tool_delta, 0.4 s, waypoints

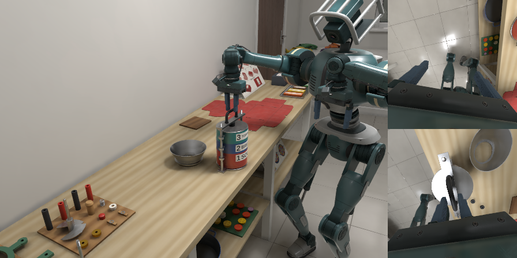R 135 461 1247, 1 100 0, -80 1 60, 26. L 481 465 1077, 0 100 0, -55 0 83, 110. Base. Camera 1526, -2 40 92, 100 5 0

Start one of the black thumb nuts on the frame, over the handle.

R462519470500501476519 L500500500 B501500500
